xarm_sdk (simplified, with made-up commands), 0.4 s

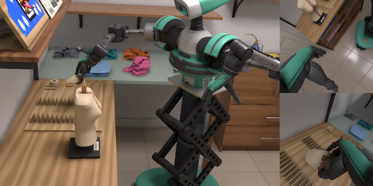R 531 -312 209, 35 -5 -94, -16 -99 0, 41, tips 14 8 125, 15 85 126, 7 44 63, -10 42 56, -22 41 51. L 338 494 362, -23 27 -93, -60 72 36, 96, tips 15 12 123, 21 -106 124, 4 -106 125, -13 -107 122, -28 -104 102. Base. Camera 1272 1248 910, -54 -73 -41, -82 57 6
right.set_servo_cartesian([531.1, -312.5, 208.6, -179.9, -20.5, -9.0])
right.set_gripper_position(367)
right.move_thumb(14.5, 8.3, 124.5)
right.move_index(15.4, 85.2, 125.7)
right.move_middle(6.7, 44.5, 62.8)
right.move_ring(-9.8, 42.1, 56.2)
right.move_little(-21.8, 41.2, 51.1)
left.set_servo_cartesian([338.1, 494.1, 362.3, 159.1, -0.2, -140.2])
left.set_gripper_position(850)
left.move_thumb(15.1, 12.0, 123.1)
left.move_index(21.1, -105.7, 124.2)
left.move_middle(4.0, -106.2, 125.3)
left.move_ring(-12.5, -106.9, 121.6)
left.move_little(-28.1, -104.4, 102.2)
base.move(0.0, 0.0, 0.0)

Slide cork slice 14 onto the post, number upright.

right.set_servo_cartesian([555.1, -228.7, 274.5, -179.5, -20.7, 7.1])
right.set_gripper_position(231)
right.move_thumb(15.3, 25.7, 123.5)
right.move_index(16.5, 68.3, 124.6)
right.move_middle(6.7, 44.5, 62.7)
right.move_ring(-9.9, 41.6, 56.7)
right.move_little(-21.2, 40.4, 51.7)
left.set_servo_cartesian([338.2, 494.3, 362.1, 159.2, -0.3, -140.2])
base.move(0.0, -0.1, 0.0)
